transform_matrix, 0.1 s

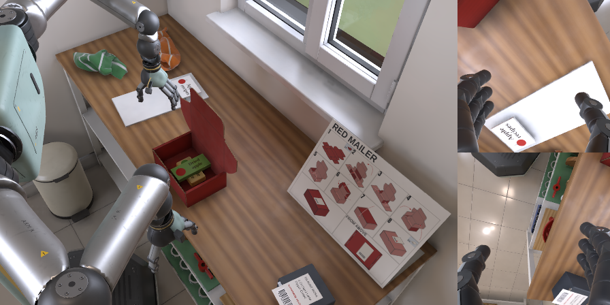R 396 -253 200, 6 6 -100, 71 70 9, 118, tips 0 -68 145, 23 67 147, 0 67 147, -23 67 147. L 410 380 135, 0 -1 -100, -94 35 0, 110, tips 0 65 145, 23 -63 147, 0 -63 147, -23 -62 147. Base. Camera 438 -785 1176, 13 64 -76, 98 -20 0
right matrix: -0.704 0.707 0.061 0.396 0.710 0.701 0.064 -0.253 0.002 0.088 -0.996 0.200; gripper: 0.118; thumb: 0.000 -0.068 0.145; index: 0.023 0.067 0.147; middle: 0.000 0.067 0.147; ring: -0.023 0.067 0.147
left matrix: -0.354 -0.935 -0.001 0.410 -0.935 0.354 -0.012 0.380 0.012 -0.003 -1.000 0.135; gripper: 0.110; thumb: 0.000 0.065 0.145; index: 0.023 -0.063 0.147; middle: 0.000 -0.063 0.147; ring: -0.023 -0.062 0.147
base: 0.000 0.000 0.000

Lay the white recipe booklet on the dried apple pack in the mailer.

right matrix: -0.704 0.707 0.060 0.397 0.710 0.701 0.063 -0.253 0.003 0.087 -0.996 0.200; gripper: 0.117; thumb: 0.000 -0.069 0.145; ring: -0.023 0.067 0.146
left matrix: -0.186 -0.983 0.001 0.440 -0.983 0.186 -0.004 0.435 0.004 -0.001 -1.000 0.128; thumb: 0.000 0.064 0.145; ring: -0.023 -0.063 0.147
